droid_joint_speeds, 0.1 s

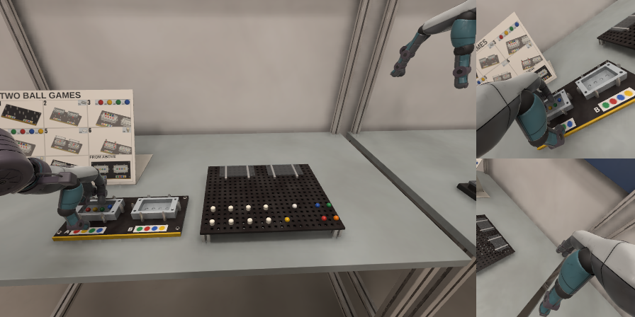R joints 41 90 32 94 90 -89 4, 602 -676 1138, 0 0 -100, 100 0 0, 119, tips 21 -14 152, 30 130 154, 6 130 155. L joints 127 52 -91 113 62 -62 49, 770 134 847, 0 -1 -100, -94 34 -1, 39, tips 22 -17 145, 22 -99 146, 8 -54 93. Torso joints 271. Base. Head -23 31. Camera 263 -35 1243, 79 -34 -52, -39 -92 0

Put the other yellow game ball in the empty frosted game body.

[0.01, 0.00, 0.01, 0.02, 0.00, -0.01, 0.01, 0.00, 0.000, 0.000, 0.000, 0.000, 0.000, 0.000, 0.000, 0.000, 0.000, -0.03, -0.06, 0.02, 0.00, -0.05, -0.03, 0.06, 0.67, 0.000, 0.000, 0.000, 0.000, 0.000, 0.000, 0.000, 0.000, 0.000, 0.000, 0.000, 0.000, 0.00, 0.00, 0.00]
